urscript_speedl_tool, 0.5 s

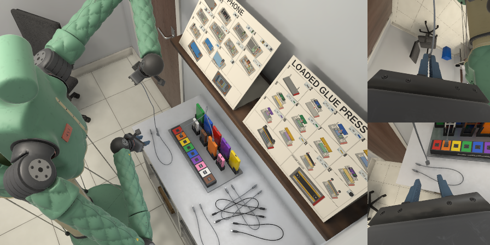R -253 1465 833, 44 71 55, 78 0 -62, 42. L -246 1061 922, -49 79 38, -62 -1 -78, 6. Base. Camera 1625, -2 84 54, 100 3 0

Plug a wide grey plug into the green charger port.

speedl(in_tool([0.000, 0.000, 0.000, 0.00, 0.00, 0.00]), a=5) # right
rq_move(158) # right
speedl(in_tool([0.000, 0.000, 0.000, 0.00, 0.00, 0.00]), a=5) # left
rq_move(255) # left
set_base([0.000, 0.000, 0.000])
